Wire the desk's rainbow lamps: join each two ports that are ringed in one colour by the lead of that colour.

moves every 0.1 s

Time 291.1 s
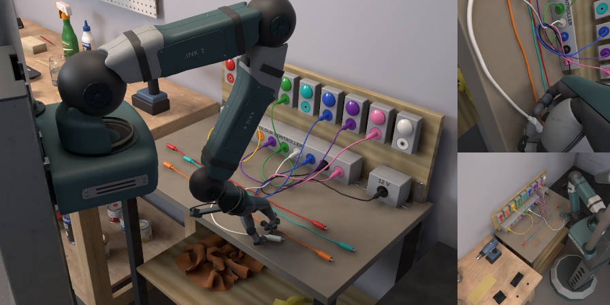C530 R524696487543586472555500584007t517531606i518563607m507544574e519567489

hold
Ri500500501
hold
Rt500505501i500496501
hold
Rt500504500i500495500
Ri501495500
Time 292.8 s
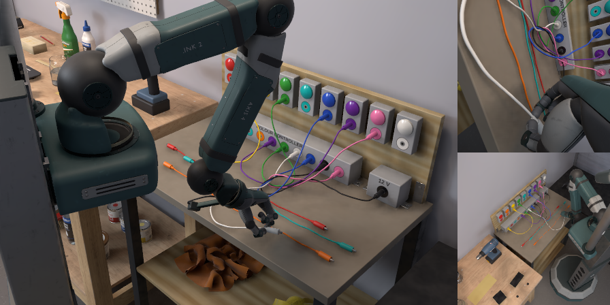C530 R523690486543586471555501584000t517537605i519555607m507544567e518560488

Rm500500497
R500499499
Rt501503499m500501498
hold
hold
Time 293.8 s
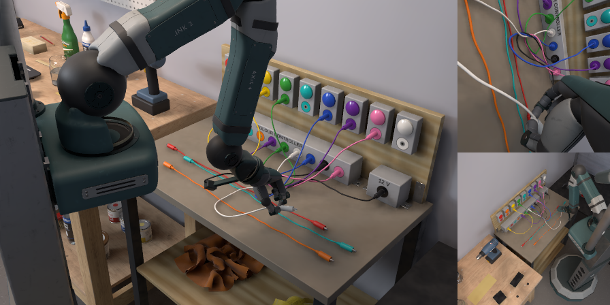C530 R533679496545584470545507589000t518537605i519555607m507545563e510543489

R537467535491487502500
R538470532487484501500
R539474527484481501500t501506497i501495498
R537480519482479501500i501494498
R534485512481478501500t501508496i501493497
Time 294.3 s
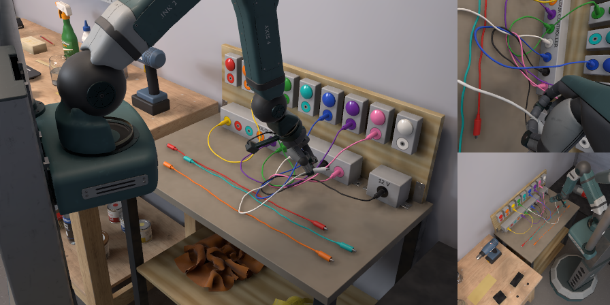C530 R553665510553577465517531594000t517537606i520554607m507545563e499529488

R531490506481477501500t502509496i501492496
R530492503482477501500t502510495i501491495
R529493502483476501500
R530493502483476502500
R530493501484475502500
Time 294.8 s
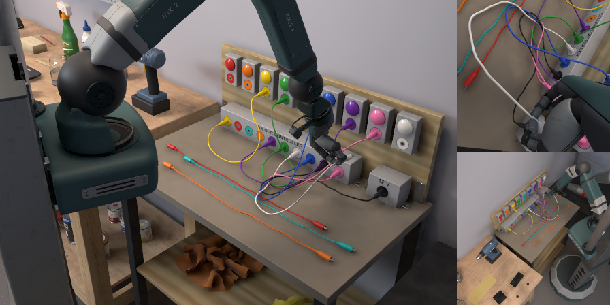C530 R569660513566568467479559578000t517538606i519554607m507545563e501531488

R529492501485476503500
R524494500488480503500
R519495500492485502500
R510497499496491501500
Rt501507497i501494497m500500499
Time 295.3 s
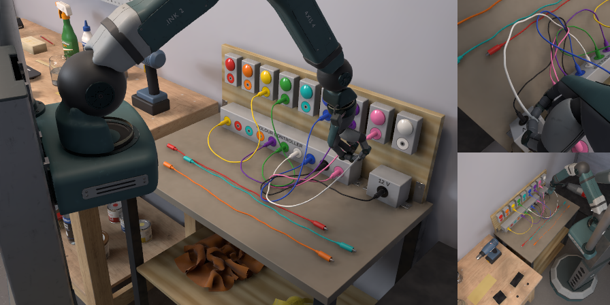C530 R580657513572565477455570555000t517538606i519554607m507545563e505535487

Rt501504498i501496498
R500500500
R503500501500500500500
R512499502
R521499502
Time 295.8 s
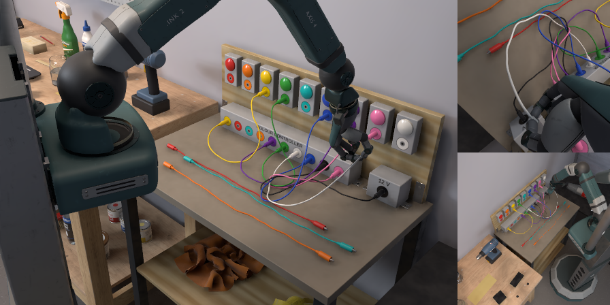C530 R582657514573565477455570555000t518537606i519554608m507545562e506536487

R528499502499500500500
R530499503
R529499505
R526500507499500500500
R521501510
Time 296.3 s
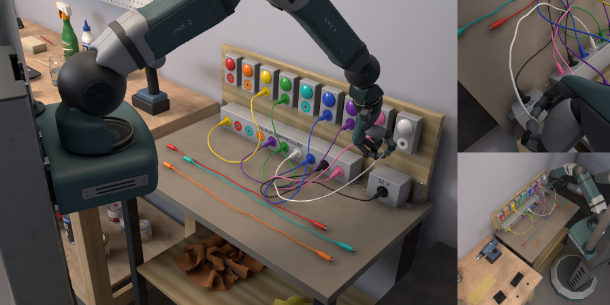C530 R596657516572565476454571554000t518537606i519554608m507545562e511545488

R515502511500500500500t501505498
R508502508
hold
hold
hold
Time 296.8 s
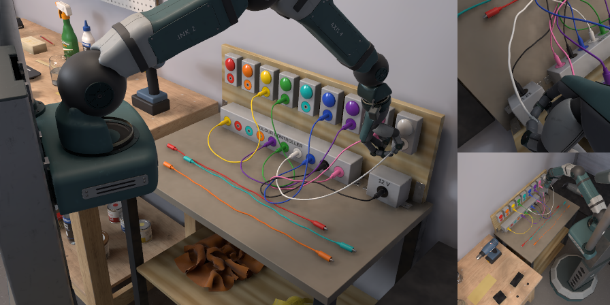C530 R600657519572565476454570554000t518537606i519554608m507545562e513550489

R500499502501499498500
R501499505501499497500
R502499505
R502500504
R503501503
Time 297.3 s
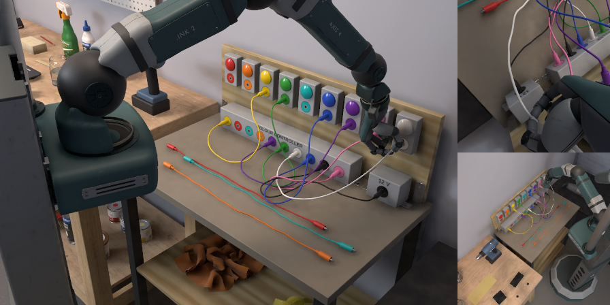C530 R601657521574564478455571554000t518537606i519554608m507545562e513550490

R503500503
R502500502
hold
Rt501506497i501495497
R501500501t501507497i501494497
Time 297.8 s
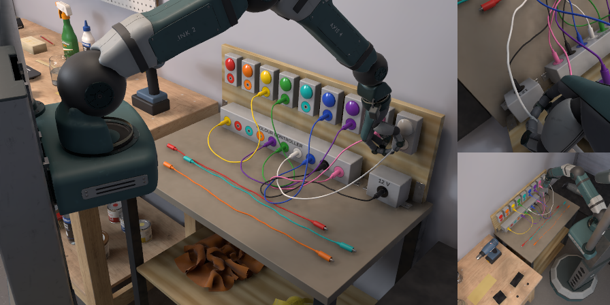C530 R602657522574564478455571554000t518537606i520554608m507545562e513550490

Rt501508496i501493496
Rt501510495i501492495
R502500502500500500500i501491495
R504500503t501510495
R505500504
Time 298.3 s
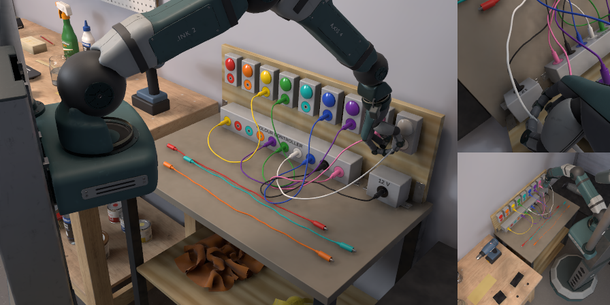C530 R602657522574564478455571554000t519538606i520554607m507545562e513551490

R505500505
R505500505
R506499506
R507499506
R507499506
